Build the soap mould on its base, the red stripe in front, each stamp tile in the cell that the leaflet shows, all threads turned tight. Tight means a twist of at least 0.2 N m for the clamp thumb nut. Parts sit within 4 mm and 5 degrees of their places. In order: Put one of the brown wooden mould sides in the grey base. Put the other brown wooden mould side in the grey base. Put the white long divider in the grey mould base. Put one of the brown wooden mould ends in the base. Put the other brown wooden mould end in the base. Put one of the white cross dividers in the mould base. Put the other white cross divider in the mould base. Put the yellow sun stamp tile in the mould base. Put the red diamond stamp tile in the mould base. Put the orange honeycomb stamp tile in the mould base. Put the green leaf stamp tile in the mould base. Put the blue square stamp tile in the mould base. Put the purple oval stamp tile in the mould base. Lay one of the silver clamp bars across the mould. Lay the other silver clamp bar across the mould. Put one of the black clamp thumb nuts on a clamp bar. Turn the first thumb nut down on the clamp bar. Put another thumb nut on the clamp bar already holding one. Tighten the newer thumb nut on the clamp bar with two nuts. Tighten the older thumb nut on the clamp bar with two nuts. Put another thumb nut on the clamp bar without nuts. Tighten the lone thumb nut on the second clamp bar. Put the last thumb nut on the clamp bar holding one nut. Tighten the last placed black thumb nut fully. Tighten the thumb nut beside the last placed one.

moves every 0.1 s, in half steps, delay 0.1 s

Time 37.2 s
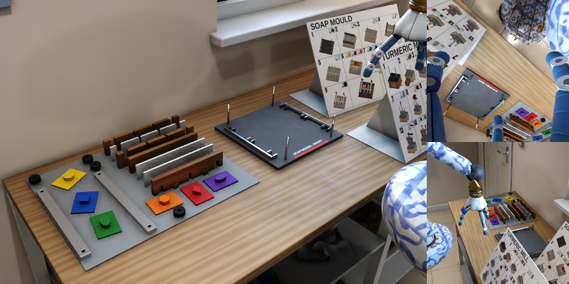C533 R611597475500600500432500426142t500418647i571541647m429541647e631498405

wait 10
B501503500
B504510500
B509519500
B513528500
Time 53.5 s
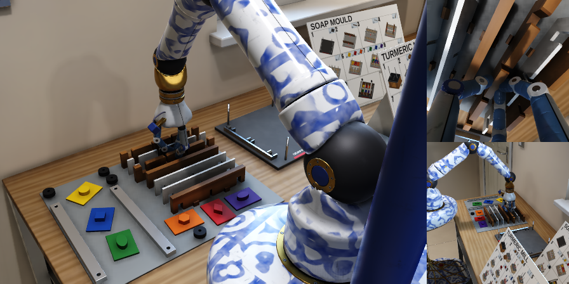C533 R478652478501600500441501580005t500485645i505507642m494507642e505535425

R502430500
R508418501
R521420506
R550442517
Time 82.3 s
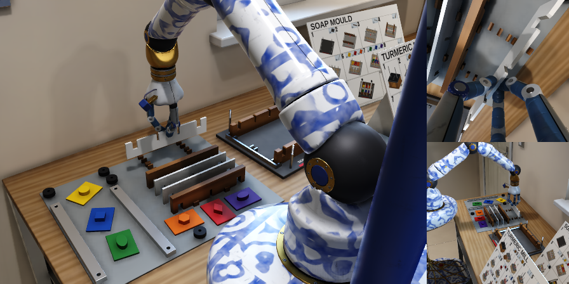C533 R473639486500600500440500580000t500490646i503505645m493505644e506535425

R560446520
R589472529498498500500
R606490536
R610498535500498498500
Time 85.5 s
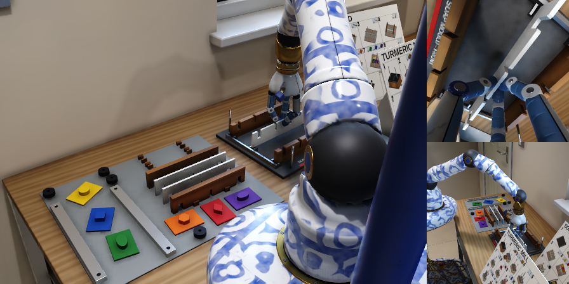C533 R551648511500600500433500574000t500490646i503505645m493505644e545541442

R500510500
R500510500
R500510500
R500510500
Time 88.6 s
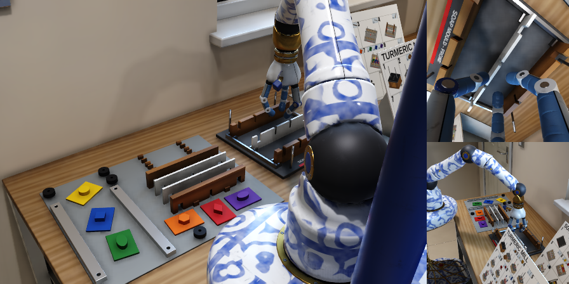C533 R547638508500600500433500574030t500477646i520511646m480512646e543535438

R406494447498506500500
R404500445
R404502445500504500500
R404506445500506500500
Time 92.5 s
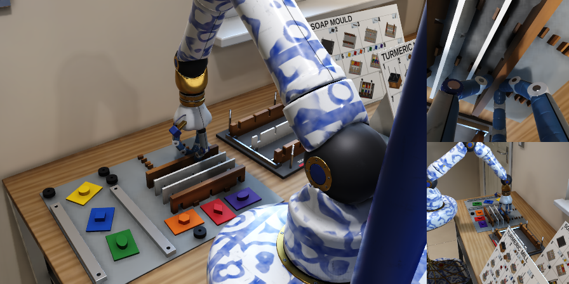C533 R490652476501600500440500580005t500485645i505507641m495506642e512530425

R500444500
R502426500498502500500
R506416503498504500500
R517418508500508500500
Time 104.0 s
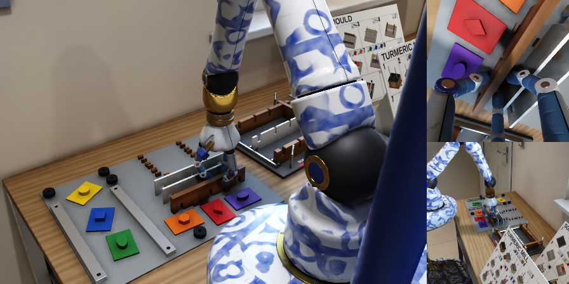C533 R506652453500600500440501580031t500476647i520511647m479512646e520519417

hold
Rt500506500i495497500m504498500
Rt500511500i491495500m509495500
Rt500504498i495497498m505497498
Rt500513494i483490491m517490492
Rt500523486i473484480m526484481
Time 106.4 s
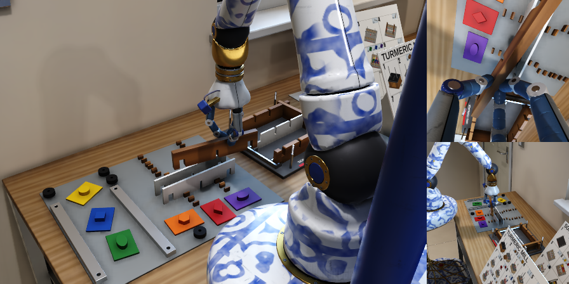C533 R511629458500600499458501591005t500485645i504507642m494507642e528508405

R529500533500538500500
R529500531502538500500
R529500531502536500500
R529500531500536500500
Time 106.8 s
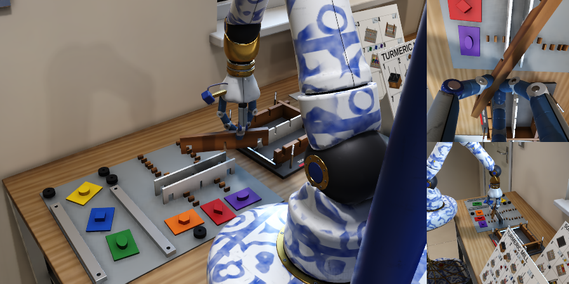C533 R517629466500600499488501599005t500485645i504507642m494507642e528510408

R529500531500538500500
R529498531502538500500
R529498531502538500500
R529500531500538498500
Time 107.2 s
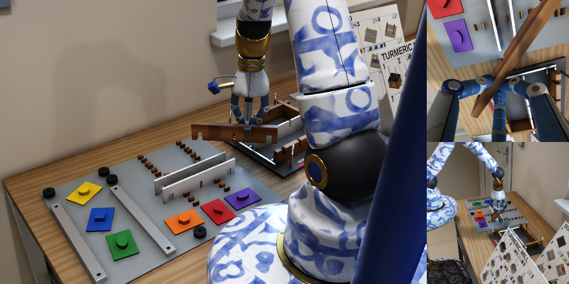C533 R524629473500600500516500599005t500485645i504507642m494507642e528512412

R529500531500538500500
R529500533502538500500
R529498533502538500500
R529500531500536500500
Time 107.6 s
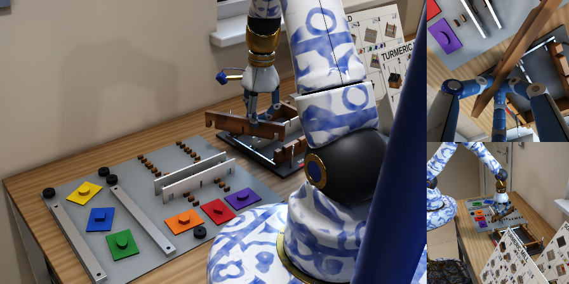C533 R529629478500600499539500592005t500485645i504507642m494507642e528515416

R529500531502538500500
R529500531502538500500
R527506529502534500500
R522522524500528500500
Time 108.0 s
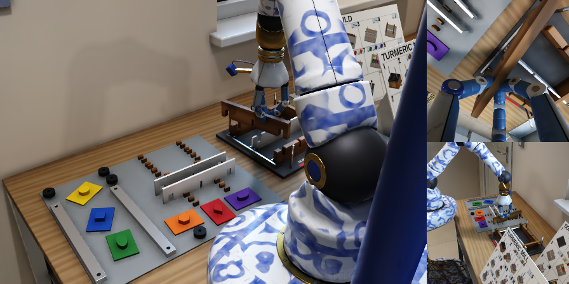C533 R536629486500600500566500575005t500485645i504507642m494507642e528519421

R516532517500520500500
R507536509
R502528502502504500500
hold
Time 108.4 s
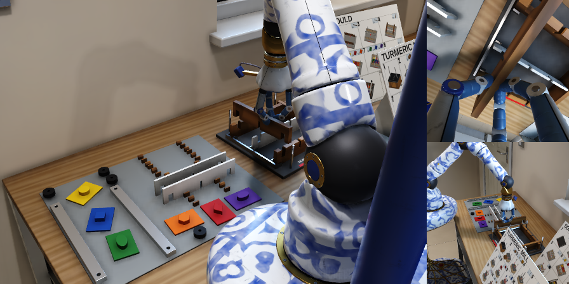C533 R539635490500600499576500565005t500485645i504507642m494507642e527524426

R500502498
hold
hold
hold
R500502500500498502500
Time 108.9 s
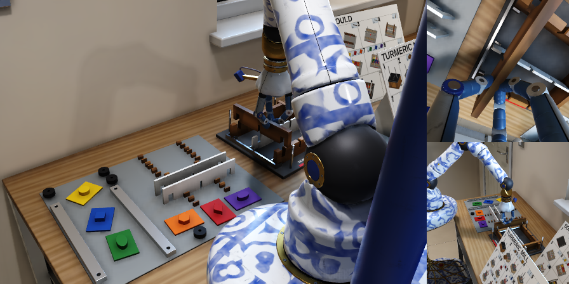C533 R539637490500600500577500564005t500485645i504507642m494507642e527524426

hold
R500504500502498504500
R500504500
R500504498502500504500
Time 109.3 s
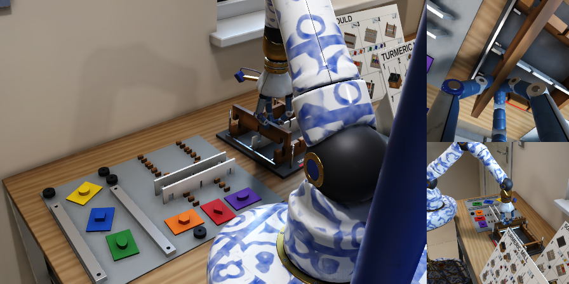C533 R539638490499600501576500565005t500485645i504507642m494507642e528524427

R500504498502500504500
R500504500502498504500
R500508500
R500510500
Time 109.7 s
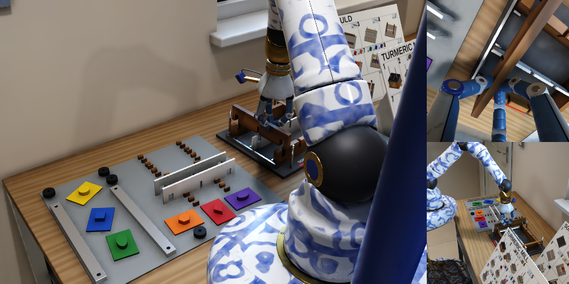C533 R539639490496600503575501566005t500485645i504507642m494507642e529524427

R500510500
R500510500
R500510500
R500510500
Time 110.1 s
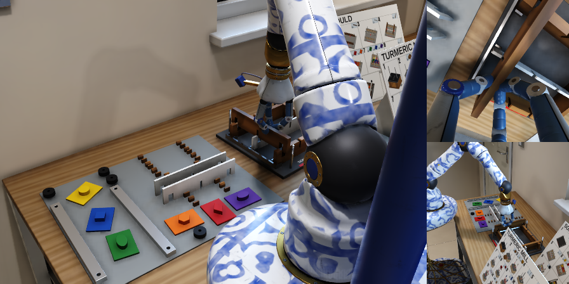C533 R539641490496600502575501566005t500485645i504507642m494507642e530525428

R500510500
R500510500
R500510498
R500510498
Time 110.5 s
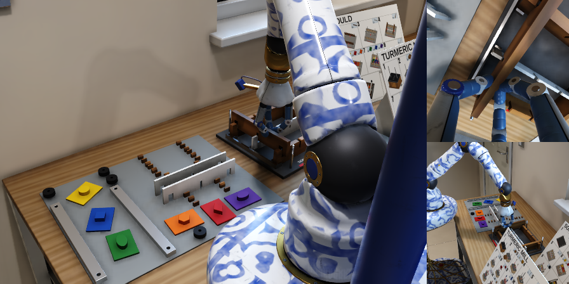C533 R539644490496600503575501566005t500485645i504507642m494507642e530526429

R500510500
R500510500
R500510500
R500510500
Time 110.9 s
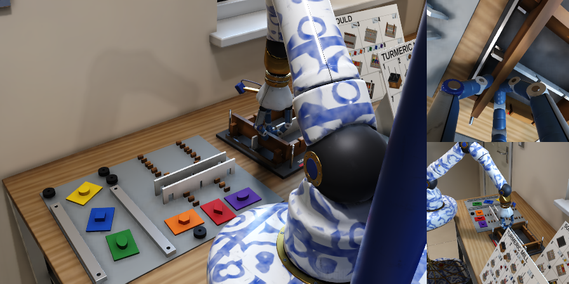C533 R539646490496600502575501566005t500485645i504507642m494507642e530527430

R500510500
R500510500
R500510500
R500510500
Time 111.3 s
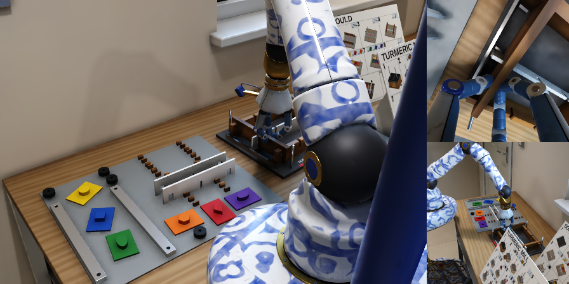C533 R539648490496600502575501566005t500485645i504507642m494507642e530528431

R500510500
R500510500
R500510500
R500510500
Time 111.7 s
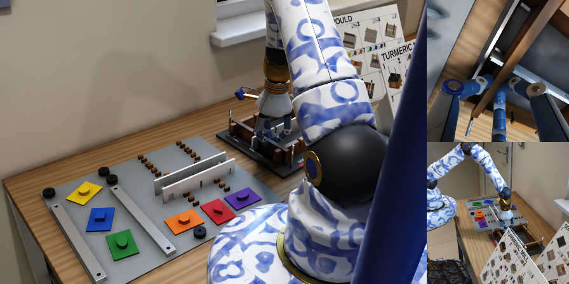C533 R539651490496600503575501566005t500485645i504507642m494507642e530530432

R500508498
R500500500
hold
hold
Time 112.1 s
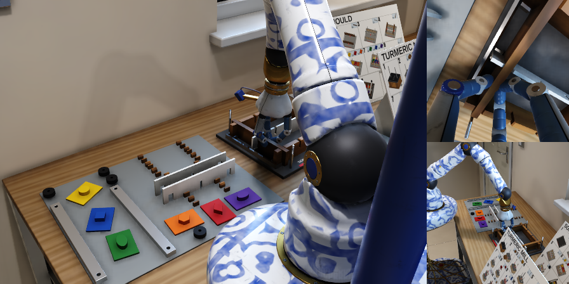C533 R539651490496600503575501566005t500485645i504507642m494507642e530530433

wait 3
Rt500522487i480485483m520486483
Rt500509496i492494495m508494495
R500500498t500499500i501500500m499500500
Rt500499500
Rt500499500i501501500m499501500
Rt500498500i501501500m499501500
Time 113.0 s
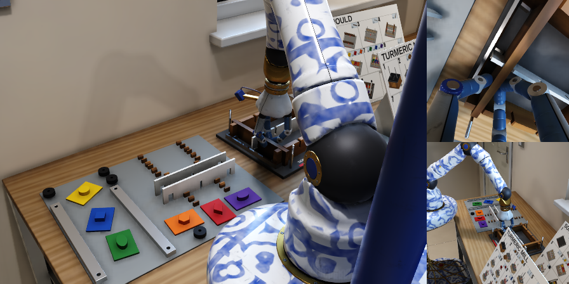C533 R539651490496600503575501566008t500483646i506508643m493508643e530530432

R500500500t500497500i503501500m498501500
Rt500497499
Rt500500499
Rt500501500
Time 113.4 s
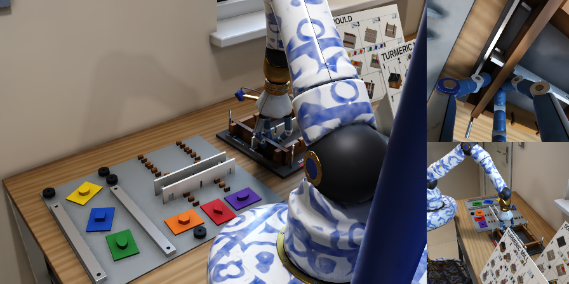C533 R539651490496600503575501566014t500480645i508509643m491509643e530530432

R500498500
R500484500
R500468500t500499501i508501504m492501504
R496446496500496500500
R485432491500490498500
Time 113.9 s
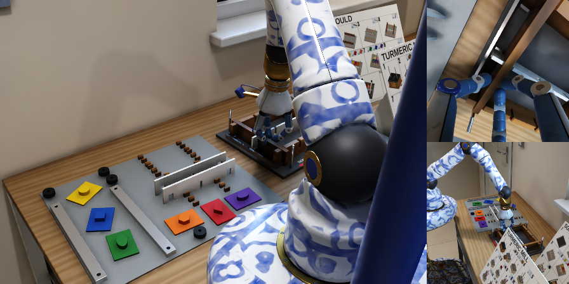C533 R539649490496600503575501566014t500481646i509509643m490509643e530528431

R460442480500470498500i503500501
R434464464500450498500
R419484458500440498500
R413494454500436496500
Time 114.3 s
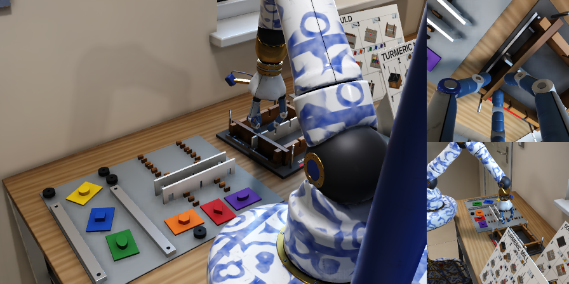C533 R531637485497600502560500580024t500480646i517510647m483510647e528521423

R413500452500434496500
R413504452500434498500
R413506452498436498500
R413510452498436498500
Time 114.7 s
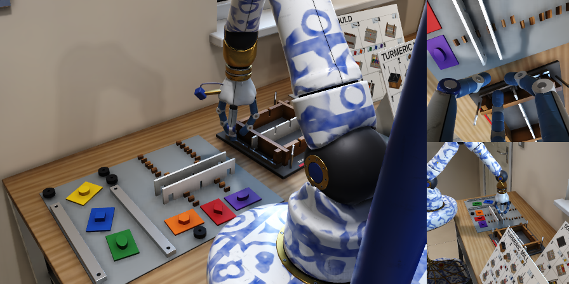C533 R513636476498600502517498599024t500479646i517510647m483510647e523517417

R413516454498436498500
R415520454498436498500
R419520458498440500500
R428520463500448500500
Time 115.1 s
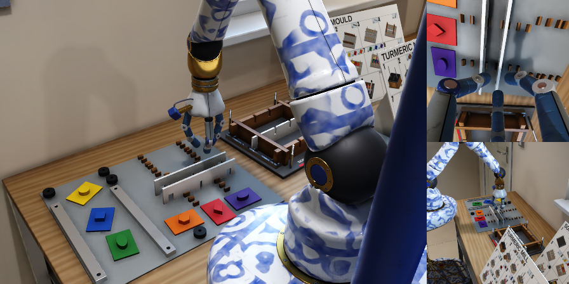C533 R495639466500600500470500595024t500479646i517510647m483510647e517518414

R447516471500460500500
R462512480498472500500
R481506490498484500500
hold
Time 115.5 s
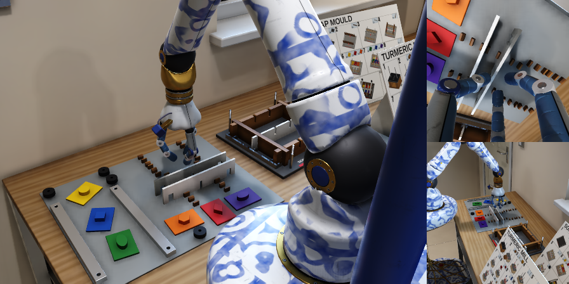C533 R484643460501600500444501583024t500479646i517510647m483510647e512520414

R500500498
hold
R500500500
R500508500
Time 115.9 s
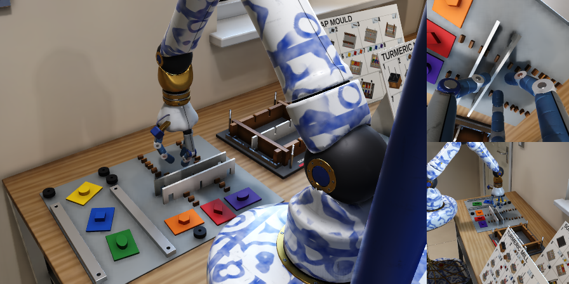C533 R482643459501600499440501580024t500479646i517510647m483510647e512520414

R502520500
R502526498
R500528498
R500526500
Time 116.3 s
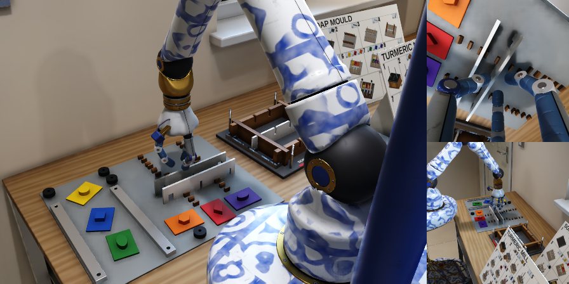C533 R482647459501600499440501580024t500479646i517510647m483510647e511522415

R500526500
R502516500
R502508498
R502502498
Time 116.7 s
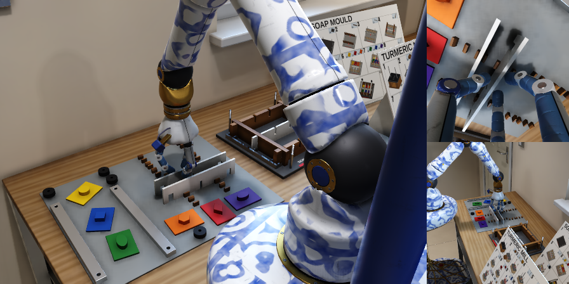C533 R482652459501600499440501580024t500479646i517510647m483510647e509525417

hold
hold
Rt500505500i495497500m505497500
hold
Rt500505500i495497500m505497500
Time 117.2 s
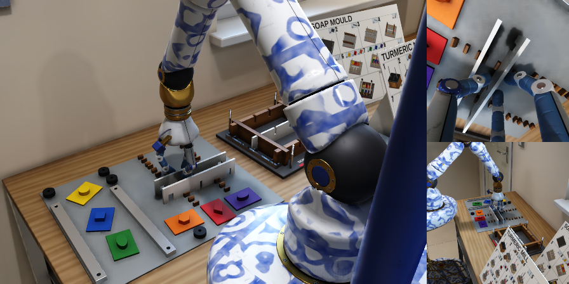C533 R483652459501600499440501580019t500482646i515509647m485509647e509525418

Rt500505500i495497499m505497499
Rt500505500i495497500m505497500
Rt500505500i495497500m505497500
Rt500499500i500500499m505497500
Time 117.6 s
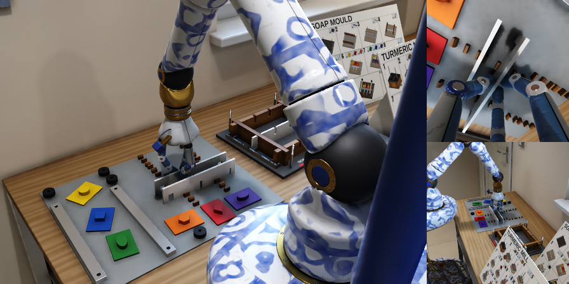C533 R483652459501600499440501580008t500487647i510506647m490506647e509525418

Rt500499499i501500499m506496499
Rt500507497i493495496m506496496
Rt500519491i479487487m519488485
Rt500528483i468482474m529482472
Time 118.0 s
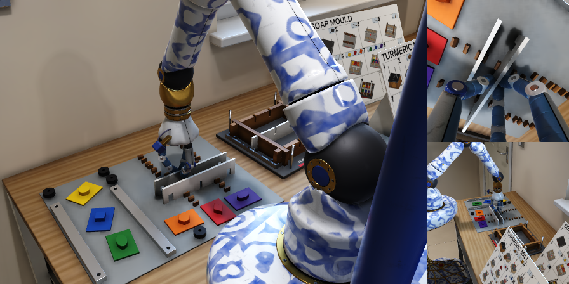C533 R483652459501600499440501580003t500488647i508505646m494505647e509525418

R500500500t500530479i467480468m532480467
hold
Ri469480469m531480468
hold
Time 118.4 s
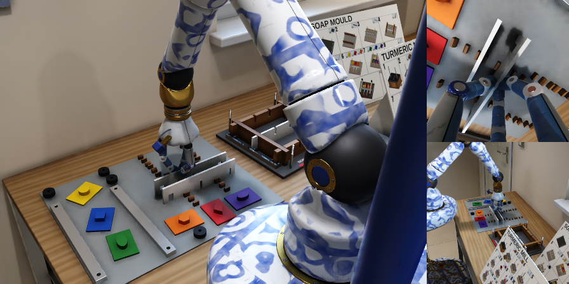C533 R483652459501600499440501580000t500490646i505504645m495504646e509525418

Rt500528480
hold
R500492500
R500478500
R502460498
R500438500
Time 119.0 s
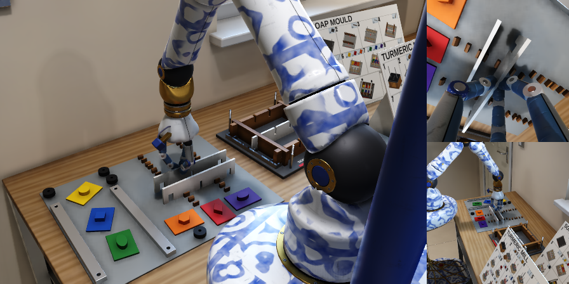C533 R483649458500600499440501580000t500490646i505504645m495504646e510524417

R502422502500502500500
R507416507500506500500
R522428518500512500500
R540452536500524500500
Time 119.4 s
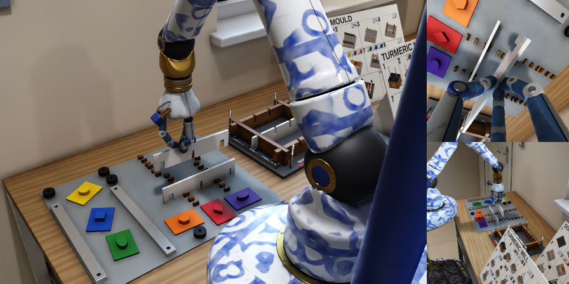C533 R484633459500600500443500582000t500490646i505504645m495504646e515516410

R555476551500534500500
R562492556500538498500
R564500556500538498500
R562500554500538500500
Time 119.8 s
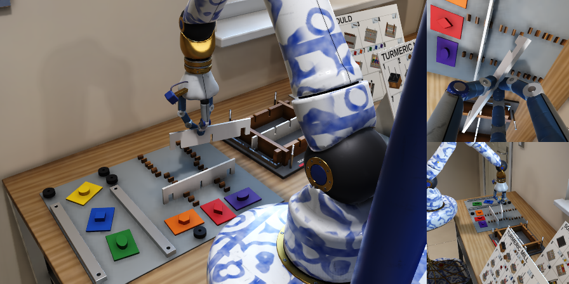C533 R495629470500600499464501593000t500490646i505504645m495504646e519515411

R562500556500538500500
R562500556500538500500
R562500556502538498500
R562500554502538498500
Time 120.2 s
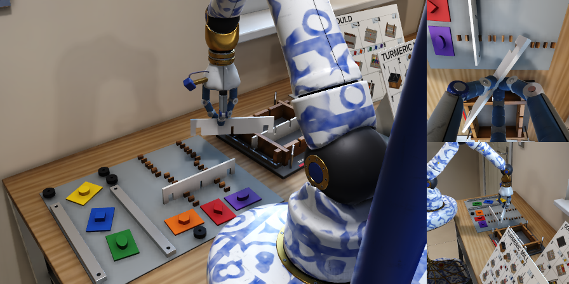C533 R508629481500600499491501600000t500490646i505504645m495504646e522518417

R562500554502538500500
R562500556502538500500
R562500554500538500500
R562500554500538500500
